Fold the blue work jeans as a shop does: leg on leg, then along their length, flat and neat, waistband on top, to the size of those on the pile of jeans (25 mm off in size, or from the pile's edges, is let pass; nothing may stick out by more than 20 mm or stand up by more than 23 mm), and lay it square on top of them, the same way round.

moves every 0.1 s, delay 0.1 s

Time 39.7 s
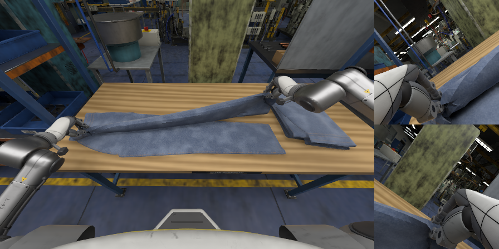C548 R598589377500587550500450587000t517540634i525554636m507554636r489552632e652568262 L379617345501587550500550413000t518456633i526444636m505447635r489449632e368611214 E500549

R502512507t506543475e496514504 Lt506460477
R502514501t506543475 Lt506460477
R503512499t506543476 Lt506460477
R502507499t506543476 Lt506460477
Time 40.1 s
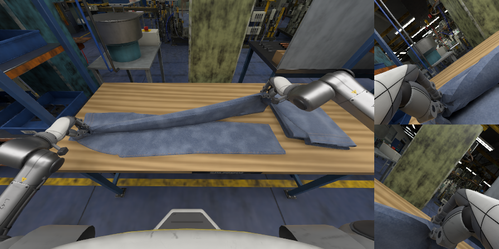C548 R598593383500587550500450587000t517540634i525554636m507554636r489552632e650572265 L379617345501587550500550413000t518456633i526444636m505447635r489449632e368611214 E500549

Rt506543475 Lt506460476
Rt506543475 Lt506460476
Rt506543475 Lt506460476
Rt506543476 Lt506460476
Rt506543476 Lt506460476
Rt506543475 Lt506460476
Rt506543475 Lt506460476
Rt506543475 Lt506460476
Rt506543476 Lt506460476
Rt506543476 Lt506460476
Rt506543475 Lt506460476
Rt506543475 Lt506460476
Rt506543475 Lt506460476
Rt506543476 Lt506460476
R502500498t506543476 Lt506460476
R502503497t506543475 Lt506460476
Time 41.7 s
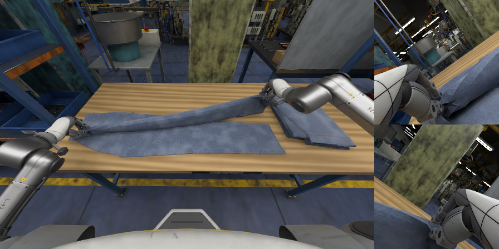C548 R598595383500587550500450587000t517540634i525554636m507554636r489552632e649574265 L379617345501587550500550413000t518455633i526444636m505447635r489449632e368611214 E500549

R502506496t506543475 Lt506460476
R501509494t506543475 Lt506460476
R501512492t506543476 Lt506460476
R501514489t506543476 Lt506460476
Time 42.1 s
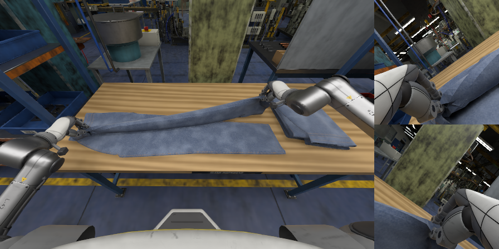C548 R598598381500587550500450587000t517540634i525554636m507554636r489552632e650575263 L379617345501587550500550413000t518455633i526444636m505447635r489449632e368611214 E500549

R501513486t506543475 Lt506460476
R501510482t506543475 Lt506460476
R501507480t506543475 Lt506460476
R501506479t506543476 Lt506460476
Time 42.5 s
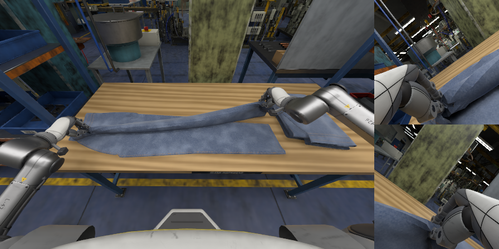C548 R598603376500586550500450586000t517540634i525554636m507554636r489552632e650576258 L379617345501587550500550413000t518455633i526444636m505447635r489449632e368611214 E500549

R501506479t506543476 Lt506460476
R500506479t506543475 Lt506460476
R500505479t506543475 Lt506460476
R500506479t506543475e502502483 Lt506460476
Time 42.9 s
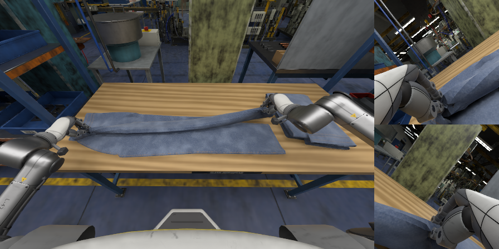C548 R598606368500586550500450586000t517540634i525554636m507554636r489552632e652575251 L379617345501587550500550413000t518455633i526444636m505447635r489449632e368611214 E500549

R500506479t506543476 Lt506460476
R500507480t506543476 Lt506460476
R500506480t506543475 Lt506460476
R500507480t506543475 Lt506460476
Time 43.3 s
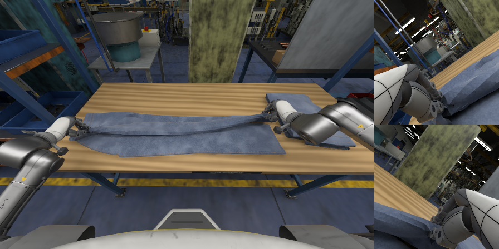C548 R598608360500586550500450586000t517540634i525554636m507554636r489552632e653575244 L379617345501587550500550413000t518455633i526444636m505447635r489449632e368611214 E500549

R500507480t506543475 Lt506460476
R500507480t506543476 Lt506460476
R500506480t506543476e499504482 Lt506460476
R500507480t506543475e497512479 Lt506460476
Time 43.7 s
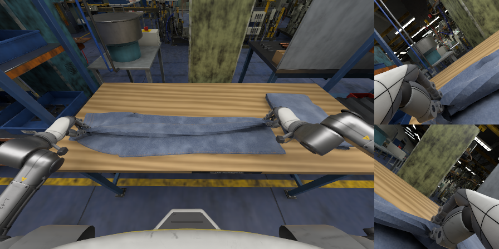C548 R598611353500586550500450586000t517540634i525554636m507554636r489552632e654575237 L378617345501587550500550413000t518455633i526444636m505447635r489449632e368611214 E500549

R500508480t506543475e494519477 Lt506460476
R500508480t506543475e492522475 Lt506460476
R500507481t506543476e490522476 Lt506460476
R500506483t506543476e489522478 Lt506460476
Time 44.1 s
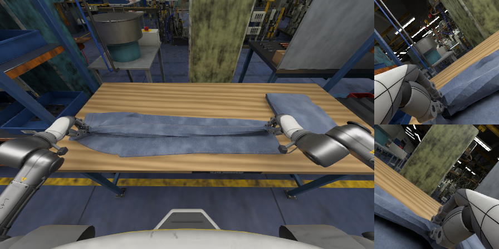C548 R599614345500586550500450586000t517540634i525554636m507554636r489552632e652582227 L378616345501587550500550413000t518455633i526444636m505447635r489449632e368611214 E500549

R500505486t506543476e491518481 Lt506460476
R500504489t506543476 Lt506460476
R500503493t506543476 Lt506460476
R500501496t506543476 Lt506460476
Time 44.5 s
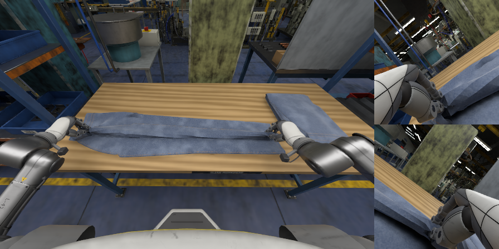C548 R598618339500586550500450586000t517540634i525554636m507554636r489552632e648589219 L378617345501587550500550413000t518455633i526444636m505447635r489449632e368611215 E500549

Rt506543476 Lt506460476
Rt506543476 Lt506460476
Rt506543476 Lt506460476
Rt506543476 Lt506460476
Rt506543476 Lt506460476
Rt506543476 Lt506460476
Rt506543476 Lt506460476
R500499499499500500500t506543476 L500500499499500500500t506460476
R500500499497500500500t506543476 L500501499497500500500t506460476
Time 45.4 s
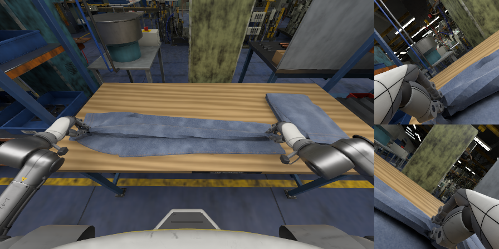C548 R598618338500586550500450586000t517540634i525554636m507554636r489552632e648589218 L378617345501587550500550413000t518455633i526444636m505447635r489449632e368611215 E500549

R500501499495500500500t506543476 L499502499495500500500t506460476
R500502498494500500500t506543476 L499503500494499500500t506460476
R500503498492500500500t506543476 L500504500493500500500t506460476
R500503498491500500500t506543476 L500504500491500500500t506460476
